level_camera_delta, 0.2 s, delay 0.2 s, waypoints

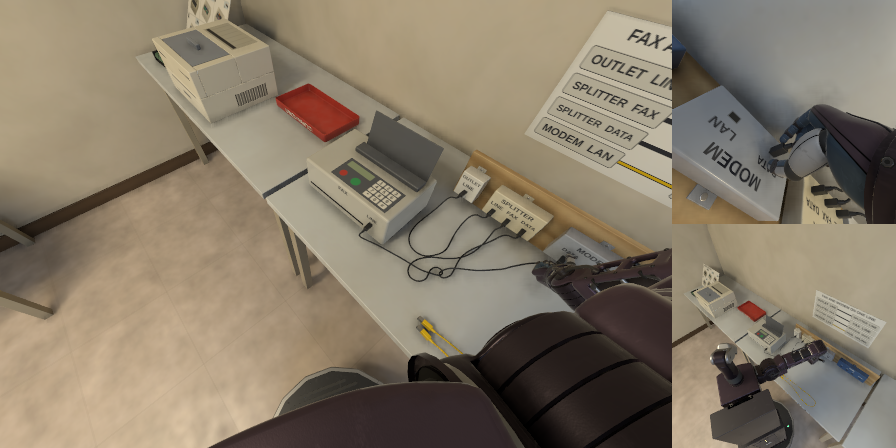R 550 594 299, 63 15 76, -12 99 -9, 15, tips 13 20 104, 13 60 105, 5 36 62, -9 34 55, -18 32 49. Base. Head -19 55. Camera 656, 0 82 57, 100 0 0

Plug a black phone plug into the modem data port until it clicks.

R493501476500500499501t500500500i500499500m500502503r500500500l501500499 B500500500
